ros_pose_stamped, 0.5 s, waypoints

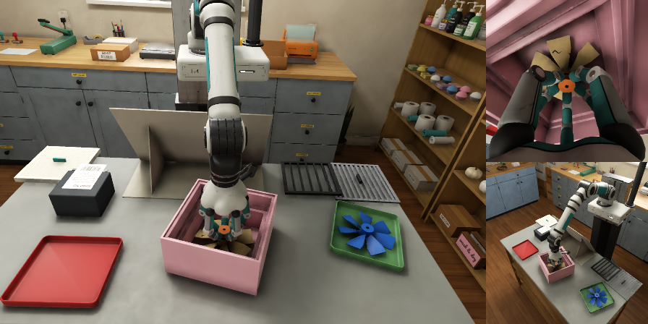R 719 12 65, 0 0 -100, 99 -17 0, 24, tips 0 -20 146, 19 -7 146, 12 16 146, -12 16 146, -20 -7 146. Base. Camera 1216 -33 599, -82 13 -56, 13 99 5
pose: {position: {x: 0.7192, y: 0.0121, z: 0.0651}, orientation: {x: -0.765, y: -0.644, z: 0.000, w: 0.002}}
gripper: {position: 0.0245}
thumb: {thumb_x: 0.0000, thumb_y: -0.0205, thumb_z: 0.1456}
index: {index_x: 0.0193, index_y: -0.0070, index_z: 0.1456}
middle: {middle_x: 0.0121, middle_y: 0.0161, middle_z: 0.1458}
ring: {ring_x: -0.0117, ring_y: 0.0164, ring_z: 0.1456}
little: {little_x: -0.0195, little_y: -0.0069, little_z: 0.1459}
base: {forward: 0.0000, left: 0.0000, turn_left: 0.000}

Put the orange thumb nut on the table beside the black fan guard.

pose: {position: {x: 0.7201, y: 0.0117, z: 0.0660}, orientation: {x: -0.339, y: -0.941, z: -0.002, w: -0.001}}
gripper: {position: 0.0100}
thumb: {thumb_x: 0.0000, thumb_y: -0.0144, thumb_z: 0.1426}
index: {index_x: 0.0093, index_y: -0.0034, index_z: 0.1407}
middle: {middle_x: 0.0065, middle_y: 0.0075, middle_z: 0.1408}
ring: {ring_x: -0.0058, ring_y: 0.0088, ring_z: 0.1410}
little: {little_x: -0.0098, little_y: -0.0012, little_z: 0.1409}
base: {forward: 0.0000, left: 0.0001, turn_left: 0.000}
